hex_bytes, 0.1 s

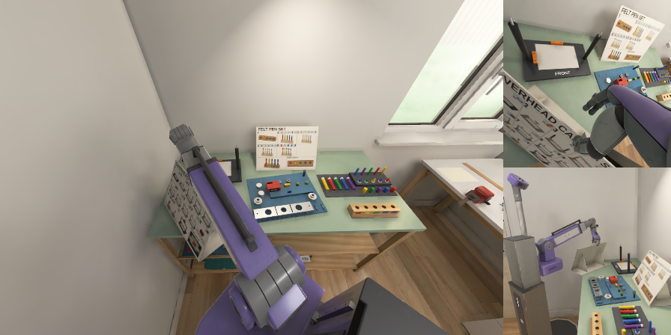R -248 562 541, -30 91 -29, 64 42 65, 49, tips 15 16 122, 23 79 123, 6 80 123, -9 31 78, -18 32 70. Base. Head -49 44. Camera 1667, 0 69 73, 100 0 0

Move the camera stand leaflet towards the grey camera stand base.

7F67F480F800800800789800800800800800800800800800800800800800800800800800800800800
